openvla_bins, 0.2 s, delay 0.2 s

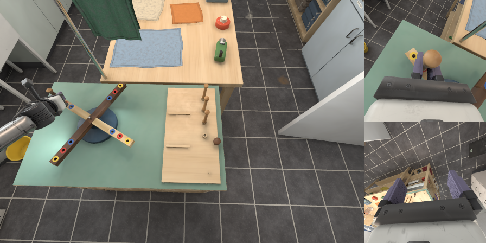R 603 290 154, 12 34 93, -24 92 -31, 94. L -533 -105 737, -20 -49 85, 96 -25 9, 13. Base. Head 2 66. Camera 737, 0 -41 -91

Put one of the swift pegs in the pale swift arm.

128 128 128 128 128 128 255 128 128 127 129 126 129 98 128 128 128 128 128
